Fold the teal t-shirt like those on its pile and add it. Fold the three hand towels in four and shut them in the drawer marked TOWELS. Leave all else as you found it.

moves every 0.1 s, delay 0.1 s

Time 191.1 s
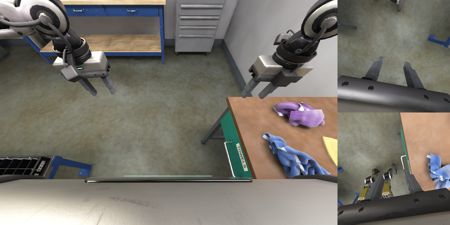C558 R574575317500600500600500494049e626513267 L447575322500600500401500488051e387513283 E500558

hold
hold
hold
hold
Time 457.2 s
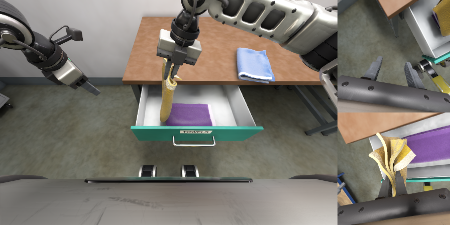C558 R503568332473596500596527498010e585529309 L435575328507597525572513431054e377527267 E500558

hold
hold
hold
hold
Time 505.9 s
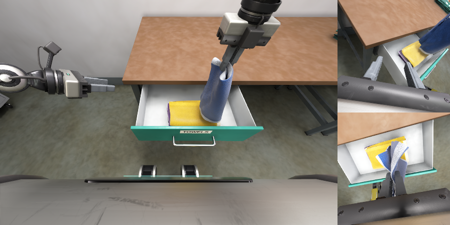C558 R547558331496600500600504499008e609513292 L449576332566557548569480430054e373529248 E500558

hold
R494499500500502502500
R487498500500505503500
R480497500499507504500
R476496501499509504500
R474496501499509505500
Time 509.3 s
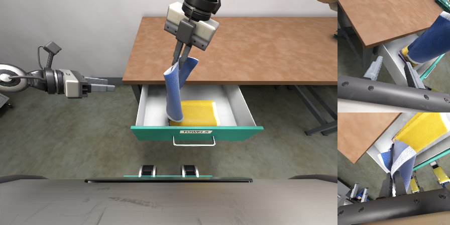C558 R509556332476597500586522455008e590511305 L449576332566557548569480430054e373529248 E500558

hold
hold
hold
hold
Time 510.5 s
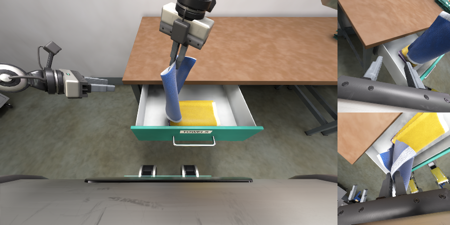C558 R507556332482598500588516455008e585510307 L449576332566557548569480430054e373529248 E500558

R488500501500499489500
R488499500500499489500
R487499500500499489500
R487501500500498489500
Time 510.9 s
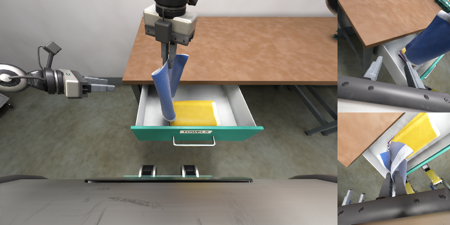C558 R502556332497600500590502457008e572506310 L449576332566557548569480430054e373529248 E500558

R486501500500498489500
R486502500500498489500
R486502500500499489500
R487503501500499490500
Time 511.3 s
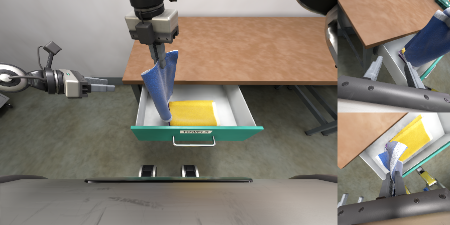C558 R496556333513599500591488459008e558504311 L449576332566557548569480430054e373529248 E500558

R489503501500499491500
R491502500500499493500
R494501499500499495500
R497500500
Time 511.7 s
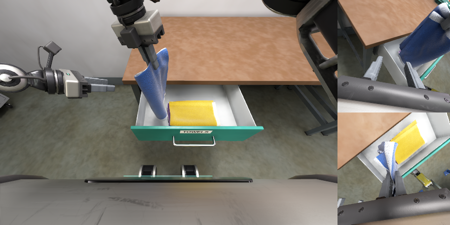C558 R491557333526597500589476460008e546504310 L449576332566557548569480430054e373529248 E500558

R499500500
hold
hold
R500500500
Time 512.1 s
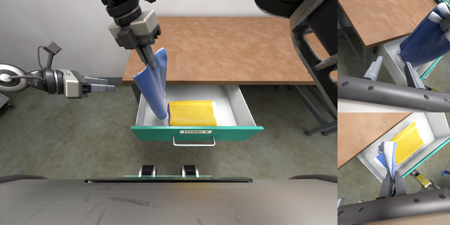C558 R490558333528596500589475461008e544504309 L449575332566557548569480430054e373529248 E500558

hold
hold
hold
hold
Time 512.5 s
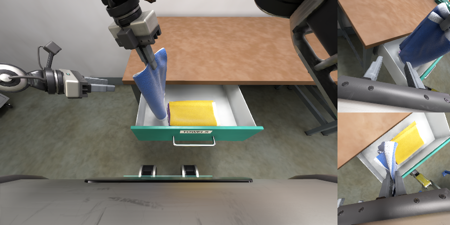C558 R490558333528596500589475461008e544504309 L449576332566557548569480430054e373529248 E500558

hold
hold
hold
hold
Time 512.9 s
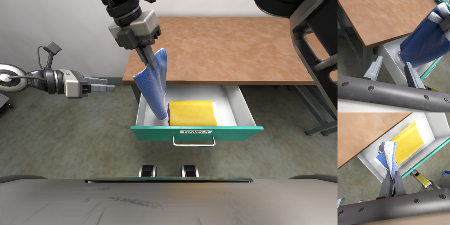C558 R490558333528596500589475461008e544504309 L449576332566557548569480430054e373529248 E500558

hold
hold
hold
hold
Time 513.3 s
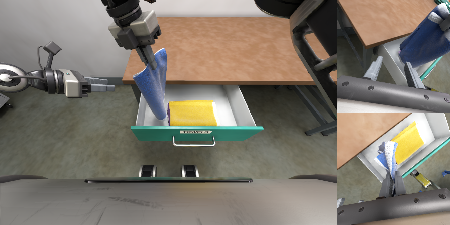C558 R490558333528596500589475461008e544504309 L449575332566557548569480430054e373529248 E500558

hold
hold
hold
hold
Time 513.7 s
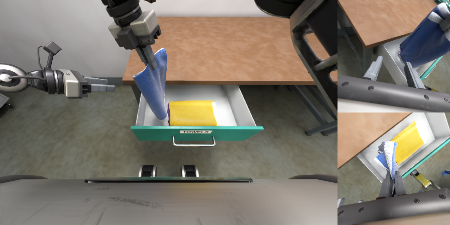C558 R490558333528596500589475461008e544504309 L449575332566557548569480430054e373529248 E500558

hold
hold
hold
hold
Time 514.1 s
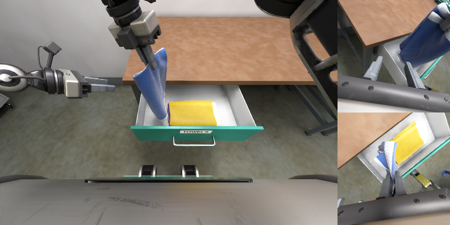C558 R490558333528596500589475461008e544504309 L449575332566557548569480430054e373529248 E500558

hold
R500505499
R500511498
R500518498
R501521499499499500500
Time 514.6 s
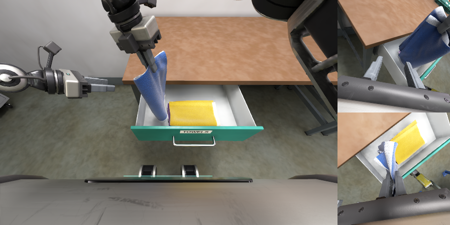C558 R490561332527596500589475461008e544505310 L449575332566557548569480430054e373529248 E500558

R505522498
R509520498499498501500
R515513499499497502500
R519507500499496502500e523500503
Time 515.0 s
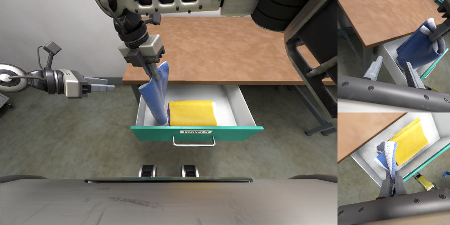C558 R493570332526597500590475463008e547510311 L449575332566557548569480430054e373529248 E500558

R522504500499495502500e525497502
R523503500498494502500e526498501
R523502500498494502500
R522503500498494502500
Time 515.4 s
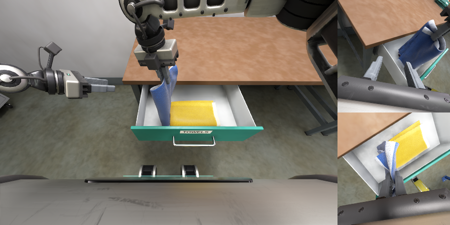C558 R502572332523597500593478470008e557509312 L449576332566557548569480430054e373528248 E500558

R521506500499494502500
R520509500499495502500
R518512500499495503500
R518514500499495503500
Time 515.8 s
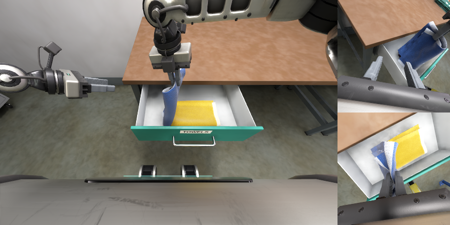C558 R511575332520598500596481478008e568511312 L449576332566557548569480430054e373529248 E500558

R518515500499495502500
R517515500499496502500
R514514500499496502500
R512512500499497502500
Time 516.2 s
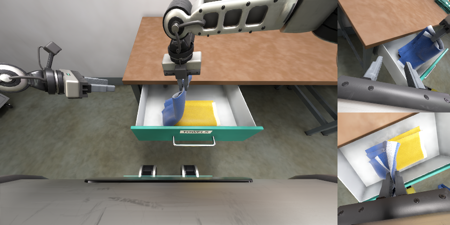C558 R519581331516599500597484484008e577514311 L449576332566557548569480430054e373529248 E500558

R510509500500498502500
R508507500500498501500
hold
hold
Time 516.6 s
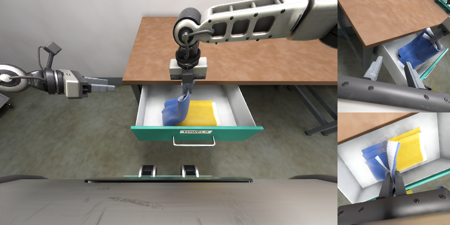C558 R522585331514599500598486487008e582517310 L449576332566557548569480430054e372529248 E500558

hold
R500500500
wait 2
R501500500500499501500
R506500501500499503500
R513501501500498505500
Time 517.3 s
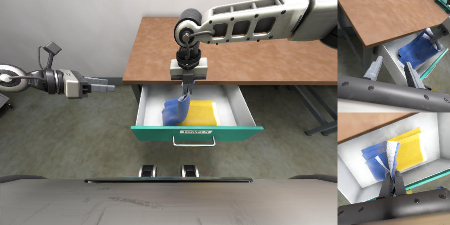C558 R523585331513599500598487487008e582517309 L449576332566557548569480430054e373529248 E500558

R519502501500496507500
R523504501500496509500
R525507501500496510500
R525511501500497510500
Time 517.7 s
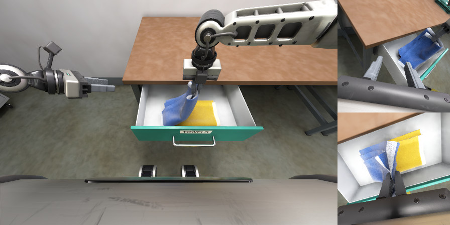C558 R531586332503600500600497492008e593519305 L449576332566557548569480430054e373529248 E500558

R523514501500497510500
R522515501500497510500
R521517501500497510500
R520518501501497510500
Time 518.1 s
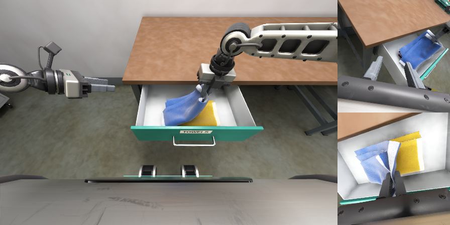C558 R541592332488599500599512496008e607524296 L449576332566557548569480430054e373529248 E500558

R519519500501498510500e519510480
R518519500500499510500
R517521500500499510500
R516522500500500510500
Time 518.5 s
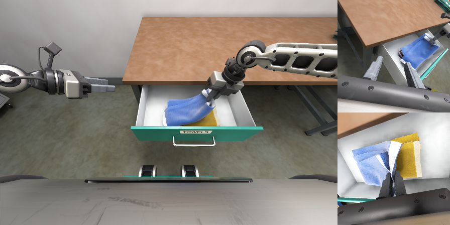C558 R549601332474597500597526499008e615529287 L449576332566557548569480430054e373529248 E500558

R515523500500500509500
R514523500500500508500
R511522500500500506500
R508520500
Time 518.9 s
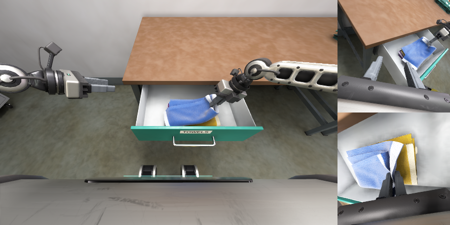C558 R555611332462593500593538499008e620535281 L449576332566557548569480430054e373529248 E500558

R505516500500500502500
R504512500
R502506500
hold
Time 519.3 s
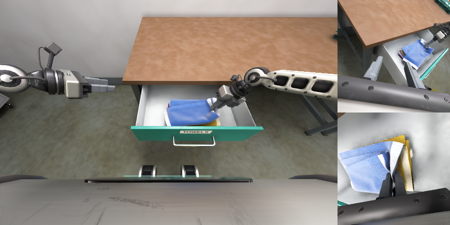C558 R558617332460592500592540499008e620538280 L449576332566557548569480430054e373529248 E500558

R500500500
R500500500
hold
R500501500500500500510
R502503500500500499508
R504506500500500498511
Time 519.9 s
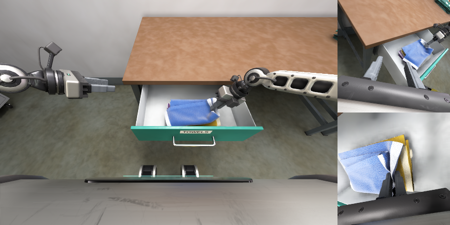C558 R558617332461592500592539499018e620538280 L449576332566557548569480430054e373529248 E500558

R506503500500500497500
R507499500500500496511
R509496500501500495500
R509496500500500494511
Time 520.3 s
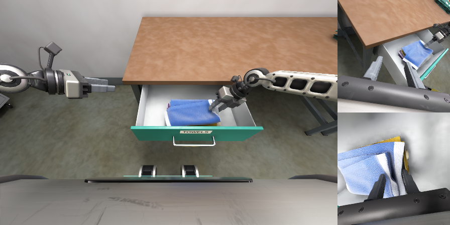C558 R560618332464593500593536499041e620538280 L449576332566557548569480430054e373529248 E500558

R508495500500500494500
R507494500500500494500
R505496500500500496500
hold
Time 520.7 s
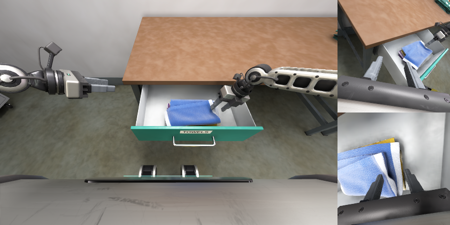C558 R563616332473596501596527499052e620536280 L449576332566557548569480430054e373529248 E500558

hold
hold
R495498508499503504500
R491497515498506509496
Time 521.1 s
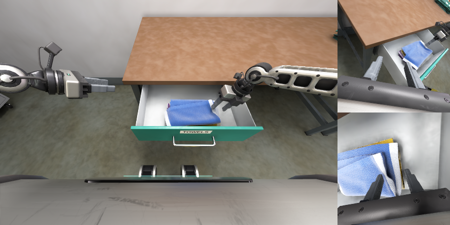C558 R564616332474596500596526498052e620536280 L449576332566557548569480430054e373529248 E500558

R489500516498508510500
R488504512497508509487e494503508
R489505507498506508500e495505506
R491503503499503506487
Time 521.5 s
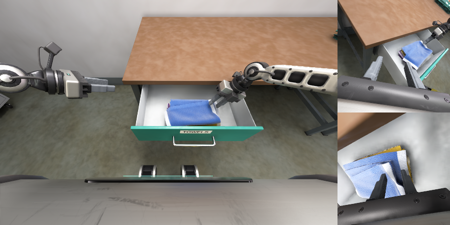C558 R559616338461592500591539487034e618537283 L449576332566557548569480430054e373528248 E500558

R492503500499501506500
R492503500500500507492
R494503500
R496501500
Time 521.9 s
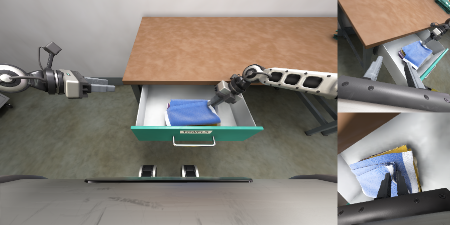C558 R556618339452588500587547485013e617540283 L449576332566557548569480430054e373529248 E500558

R497501500500500501500
hold
hold
R500499500500500500494
